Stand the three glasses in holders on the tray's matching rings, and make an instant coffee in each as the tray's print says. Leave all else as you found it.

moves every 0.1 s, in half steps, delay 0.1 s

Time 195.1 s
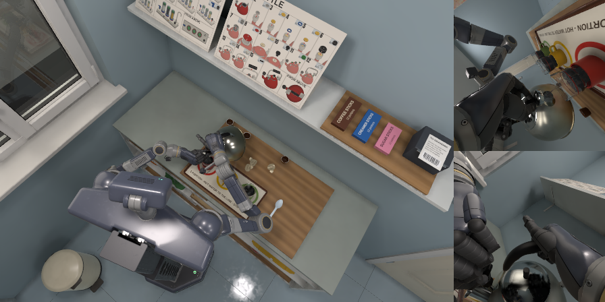C565 R506823417499571570456437564000t567595579i522540566m505540559r488540554l471545558e564836311 L499841403584520550450498586000t515465623i516444624m506455562r490457556l478459551e378855373

hold
hold
hold
R496490494498502495500 L499504497
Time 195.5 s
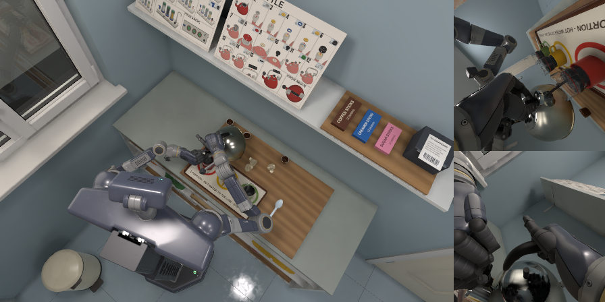C565 R506824417499571571455437563000t567595579i522540566m505540559r488540554l471545558e564836311 L499841403584520550450498586000t515465623i516444624m506455562r490457556l478459551e378855373

R495490493499502493500 L497504496
R495490493
hold
hold
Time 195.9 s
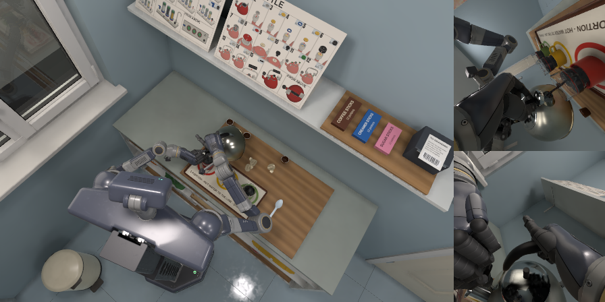C565 R505823417501570571455437563000t567595579i522540566m505540559r488540554l471545558e564836311 L499841403584520550450498586000t515465623i516444624m506455562r490457556l478459551e378855373

hold
R507494499494500504500 L504502500
R518496504489500513500 L508500502
R526498506487500518500 L513500504
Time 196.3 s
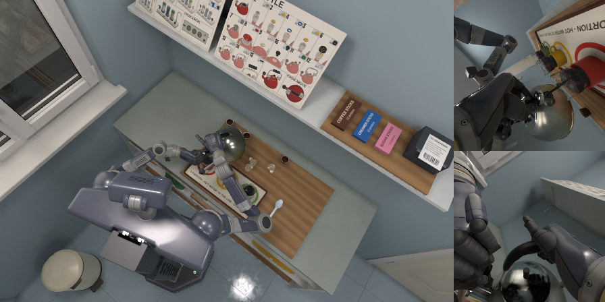C565 R506823418499571571456436563000t567595579i522540566m505540559r488540554l471545558e564836310 L499841403584520550450498586000t515465623i516444624m506455562r490457556l478459551e379855373

R531500509486500520500 L516500503
R534502512484500523500 L519500507
R536504513483500525500 L521500508
R540502513483502525500e520470492 L524494510
